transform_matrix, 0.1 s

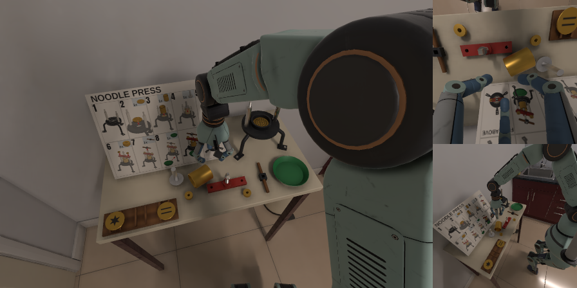R 430 228 119, -3 5 -100, 35 94 4, 52, tips 0 -33 146, 29 17 146, -30 17 147. Base. Camera 49 211 653, 62 0 -78, 0 -100 0
matrix: -0.936 0.350 -0.031 0.430 0.348 0.936 0.052 0.228 0.048 0.038 -0.998 0.119; gripper: 0.052; thumb: 0.000 -0.033 0.146; index: 0.029 0.017 0.146; middle: -0.030 0.017 0.147
base: 0.000 0.000 0.000

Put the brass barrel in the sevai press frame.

matrix: -0.867 0.489 -0.094 0.425 0.471 0.866 0.165 0.227 0.162 0.099 -0.982 0.118; gripper: 0.042; thumb: 0.000 -0.028 0.145; index: 0.022 0.013 0.144; middle: -0.023 0.013 0.145
